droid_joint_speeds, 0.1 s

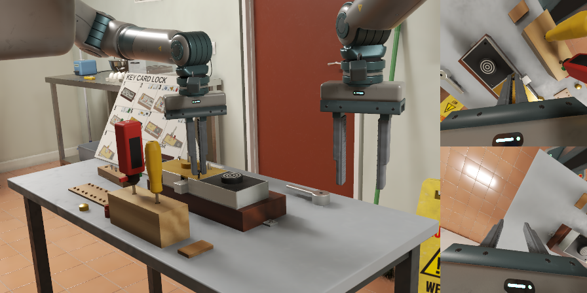R joints 89 53 -119 113 -104 63 -136, 516 -313 143, 0 0 -100, -34 94 0, 56. L joints 63 26 -93 114 -119 86 -30, 460 58 105, 0 0 -100, -87 50 0, 8. Torso joints 929. Base. Camera -209 -780 417, 64 73 -24, 74 -67 -5

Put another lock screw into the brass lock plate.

[0.00, 0.00, 0.00, 0.00, 0.00, 0.00, 0.00, 0.56, -0.01, -0.01, -0.01, -0.03, -0.01, -0.01, -0.02, 1.00, 0.000, 0.000, 0.000, 0.00]
